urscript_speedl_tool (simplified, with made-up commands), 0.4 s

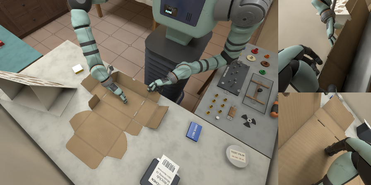R -128 671 355, 1 100 -2, 76 -2 -64, 81, tips 12 -9 103, 17 89 104, 3 89 104. L 66 636 359, -43 80 -41, 80 55 25, 32, tips 13 -9 91, 13 -70 92, 5 -37 62. Base. Camera 684, -2 87 49, 100 2 0

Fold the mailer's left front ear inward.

right: speedl(in_tool([0.002, -0.001, -0.001, 0.00, 0.00, 0.00]), a=5)
right: rq_move(0)
right: set_thumb([0.000, 0.000, 0.000])
right: set_index([0.000, 0.000, 0.000])
right: set_middle([0.000, 0.000, 0.000])
left: speedl(in_tool([-0.005, 0.007, 0.055, 0.00, 0.00, 0.00]), a=5)
left: rq_move(154)
left: set_thumb([0.000, 0.000, 0.000])
left: set_index([0.000, 0.000, 0.000])
left: set_middle([0.000, 0.000, 0.000])
set_base([0.000, 0.000, 0.000])
